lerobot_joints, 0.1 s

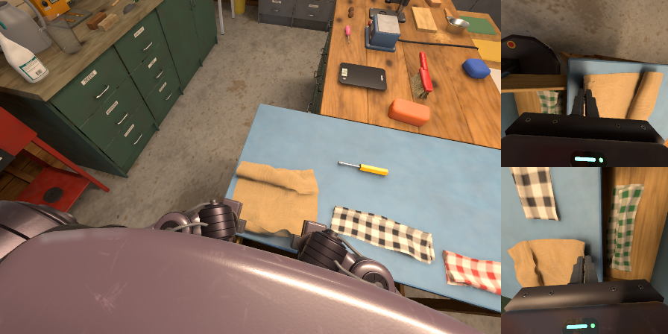R joints -17 36 -40 138 -23 -90 -15, 270 -94 920, 30 0 -95, -95 0 -30, 3. L joints -20 40 -39 140 -11 -88 -26, 271 113 919, 30 1 -95, 95 0 30, 3. Torso joints 822. Base. Camera 117 18 1517, 50 14 -86, 27 -96 0
{"right_j1.pos": -17.0, "right_j2.pos": 35.6, "right_j3.pos": -39.9, "right_j4.pos": 138.1, "right_j5.pos": -23.2, "right_j6.pos": -90.0, "right_j7.pos": -15.2, "right_grip.pos": 3, "left_j1.pos": -19.7, "left_j2.pos": 40.0, "left_j3.pos": -39.4, "left_j4.pos": 139.8, "left_j5.pos": -10.6, "left_j6.pos": -87.5, "left_j7.pos": -25.6, "left_grip.pos": 2, "t1.pos": 821.7, "forward.pos": 0.0, "left.pos": 0.0, "turn_left.pos": 0.0}

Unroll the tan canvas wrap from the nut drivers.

{"right_j1.pos": -18.4, "right_j2.pos": 34.1, "right_j3.pos": -38.5, "right_j4.pos": 138.0, "right_j5.pos": -22.9, "right_j6.pos": -90.4, "right_j7.pos": -17.3, "right_grip.pos": 5, "left_j1.pos": -21.1, "left_j2.pos": 38.3, "left_j3.pos": -37.9, "left_j4.pos": 139.6, "left_j5.pos": -10.4, "left_j6.pos": -88.1, "left_j7.pos": -28.0, "left_grip.pos": 0, "t1.pos": 821.6, "forward.pos": -0.2, "left.pos": 0.0, "turn_left.pos": 0.0}
